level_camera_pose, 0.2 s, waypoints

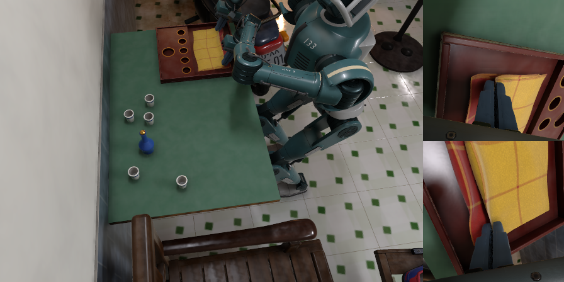R 42 1037 1222, -43 90 -6, -89 -43 -12, 2. L 68 1036 1010, -44 90 -7, -89 -44 -13, 2. Base. Camera 1067, 1 86 51, 100 -1 0
R510759556457590494411457488002 L517759502456590493411456487002 B500500500

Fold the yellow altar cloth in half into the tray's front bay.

R511760556457590495411457488004 L517759502456590493411456487000
